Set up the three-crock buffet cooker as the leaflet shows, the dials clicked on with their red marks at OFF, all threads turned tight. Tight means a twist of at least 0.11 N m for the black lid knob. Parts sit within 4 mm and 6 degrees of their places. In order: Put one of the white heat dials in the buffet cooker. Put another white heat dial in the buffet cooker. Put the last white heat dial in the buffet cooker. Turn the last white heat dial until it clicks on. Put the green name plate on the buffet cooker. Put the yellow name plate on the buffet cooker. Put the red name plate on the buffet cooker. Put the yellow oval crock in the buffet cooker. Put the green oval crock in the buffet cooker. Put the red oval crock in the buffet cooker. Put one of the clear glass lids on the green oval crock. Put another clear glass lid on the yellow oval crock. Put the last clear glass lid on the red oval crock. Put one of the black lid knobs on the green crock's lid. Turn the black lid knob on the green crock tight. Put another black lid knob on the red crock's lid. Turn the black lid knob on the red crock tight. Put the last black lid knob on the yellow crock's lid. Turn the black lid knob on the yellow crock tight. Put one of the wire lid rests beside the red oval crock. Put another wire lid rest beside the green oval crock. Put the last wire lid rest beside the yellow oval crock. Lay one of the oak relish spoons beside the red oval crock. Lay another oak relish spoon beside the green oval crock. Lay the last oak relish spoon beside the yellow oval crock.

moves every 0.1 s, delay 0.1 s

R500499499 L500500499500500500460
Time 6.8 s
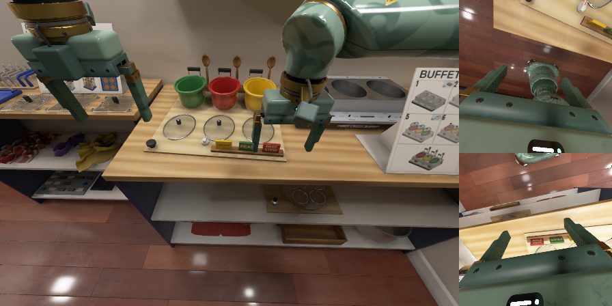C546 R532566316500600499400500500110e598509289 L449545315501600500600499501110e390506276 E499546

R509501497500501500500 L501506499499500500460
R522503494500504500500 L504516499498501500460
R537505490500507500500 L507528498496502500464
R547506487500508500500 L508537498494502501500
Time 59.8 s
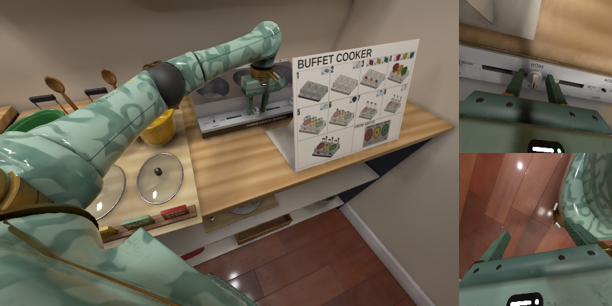C550 R567729184487597478414500551110e593606195 L527591374501600500405501468044e466545334 E530550

L498483496500498500500
L495478491500493500500e489485503
L491482483500487500500
L488488476500483501500
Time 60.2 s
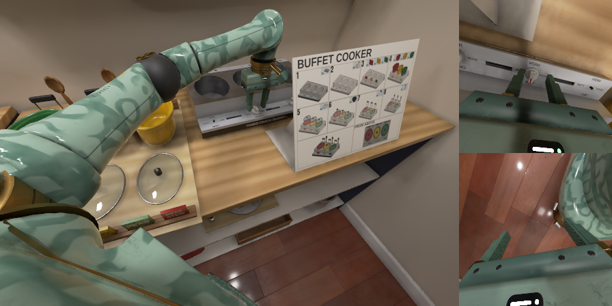C550 R567729184487597478414500551110e592606195 L525584370501600500409501459044e462540336 E530550

L486490473499481501500
L486490472499480500500
L485490472499480500500
L485490472499481501500
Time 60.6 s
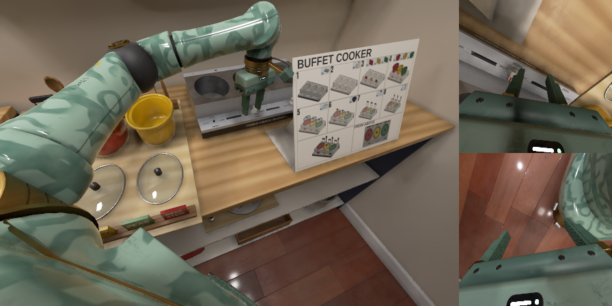C550 R567729184487597478414500551110e593606195 L519580358500600500425500434044e450536337 E530550

L486490473499481501500
L486489472499480501500
L486489472498480500500
L486489472498480500500
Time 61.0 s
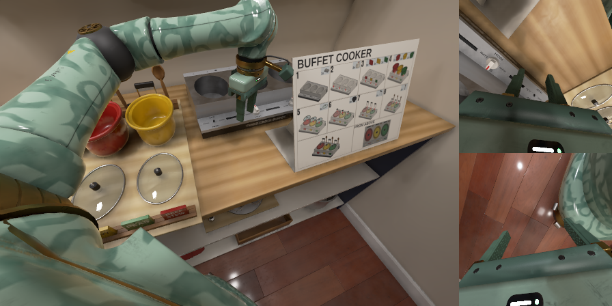C550 R567729184487597478414500551110e593606195 L513576347500600499447499415044e442529336 E530550

L486490472499480501500
L486490472499480501500
L486489471499480501500
L486489472499480501500
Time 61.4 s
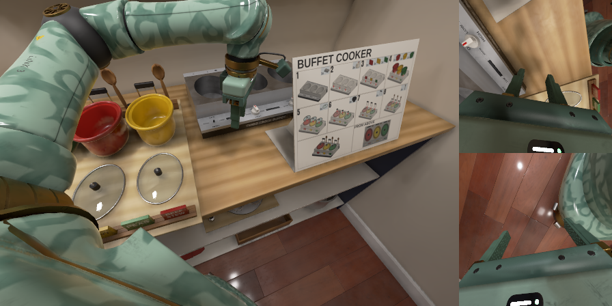C550 R567729184487597478414500551110e593606195 L506571335499600499474498404044e435523334 E530550

L486489472499481501500
L487489472499481500500
L487489472499481500500
L486489472499480501500
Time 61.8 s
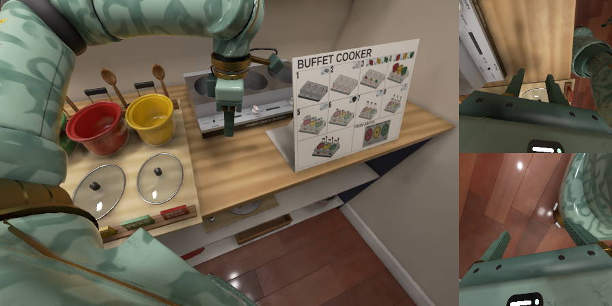C550 R567729184487597478414500551110e593606195 L501567323499600498502498400044e429516331 E530550

L486490473499481501500
L488491476499483501500
L491493481499486500500
L494495487499491500500
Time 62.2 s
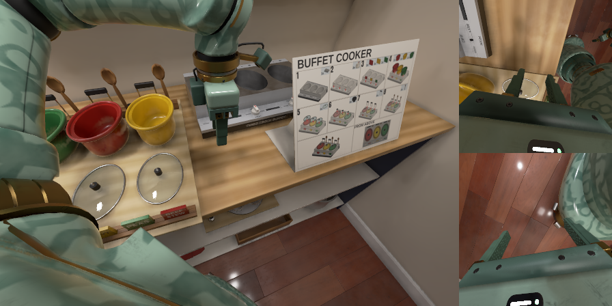C550 R567729184487597478414500551110e593606195 L495563313498600497527497404044e425510328 E530550

hold
hold
hold
B498502499
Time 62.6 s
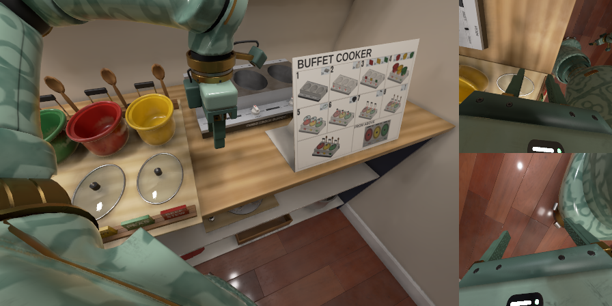C550 R567729184487597478414500551110e593606195 L495563312498600496530497405044e424510327 E530550

B493508499
B485516500
B477524500
B471530499
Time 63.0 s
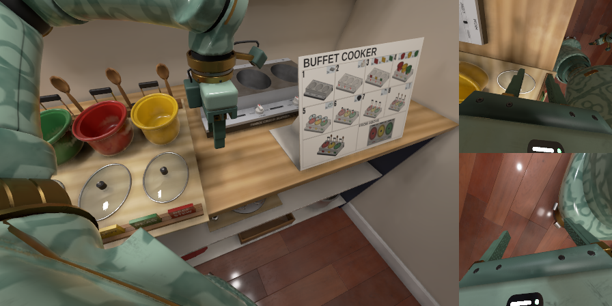C550 R567729184487597478414500551110e592606195 L495563312498600496530497405044e424510327 E530550

B469532499
B468534499
B469532499
B473528500
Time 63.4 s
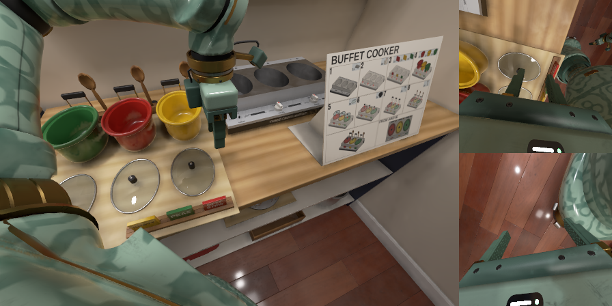C550 R568729184487597478414500551110e593606195 L495563312498600496530497405044e425510327 E530550

B479522500
B487514500
B494506500
hold
